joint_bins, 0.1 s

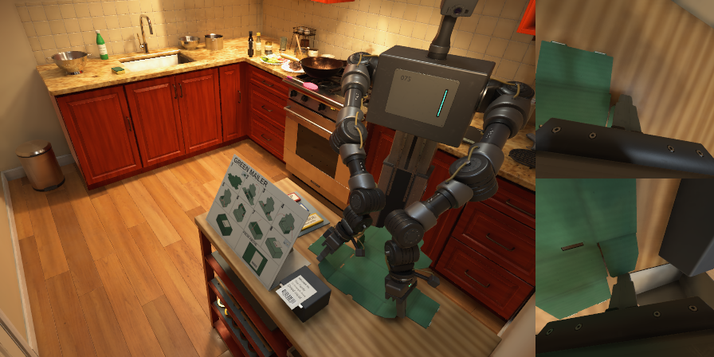R joints 72 -15 -119 37 -70 -18 64, 615 -72 37, 30 -35 -89, 95 -1 32, 0. L joints 76 2 -121 41 -64 -7 38, 654 224 35, 18 30 -94, 98 -17 13, 0. Torso joints 863. Base. Camera 1358 215 924, -66 -47 -58, -59 81 3

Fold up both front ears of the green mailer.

129 133 130 137 130 126 132 1 128 131 129 130 130 129 127 0 128 128 128 128
